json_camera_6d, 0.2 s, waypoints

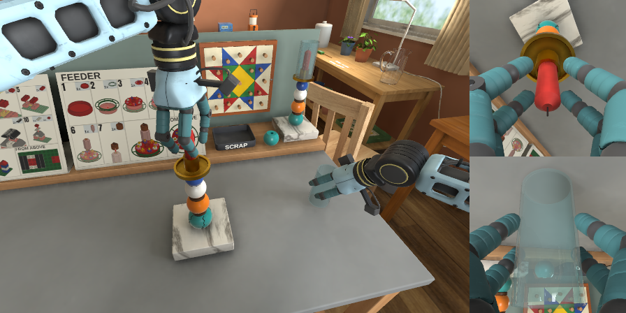R 249 80 608, -27 31 91, -90 27 -35, 46, tips 19 -31 131, 19 31 131, -19 31 131, -19 -31 131. L -84 -27 401, 0 79 62, -26 59 -76, 26, tips 19 21 131, 19 -21 131, -19 -21 131, -19 21 131. Base. Head -11 38. Camera 504, 0 -79 -62
{"right": {"position": [0.249, 0.080, 0.608], "rotation": [0.352, 0.913, -0.204, -0.897, 0.267, -0.351], "gripper": 0.046, "thumb": [0.019, -0.031, 0.131], "index": [0.019, 0.031, 0.131], "middle": [-0.019, 0.031, 0.131], "ring": [-0.019, -0.031, 0.131]}, "left": {"position": [-0.084, -0.027, 0.401], "rotation": [0.964, 0.163, -0.209, -0.265, 0.594, -0.759], "gripper": 0.026, "thumb": [0.019, 0.021, 0.131], "index": [0.019, -0.021, 0.131], "middle": [-0.019, -0.021, 0.131], "ring": [-0.019, 0.021, 0.131]}, "base": [0.000, 0.000, 0.000], "head": [-0.200, 0.660]}

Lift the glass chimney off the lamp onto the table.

{"right": {"position": [0.249, 0.082, 0.610], "rotation": [0.369, 0.907, -0.202, -0.890, 0.282, -0.359], "gripper": 0.032, "thumb": [0.019, -0.031, 0.131], "index": [0.019, 0.030, 0.131], "middle": [-0.019, 0.030, 0.131], "ring": [-0.019, -0.030, 0.131]}, "left": {"position": [-0.084, -0.025, 0.402], "rotation": [0.949, 0.194, -0.248, -0.315, 0.584, -0.748], "gripper": 0.018, "thumb": [0.019, 0.016, 0.130], "index": [0.019, -0.015, 0.129], "middle": [-0.019, -0.015, 0.129], "ring": [-0.019, 0.014, 0.129]}, "base": [0.000, 0.000, 0.000], "head": [-0.201, 0.661]}
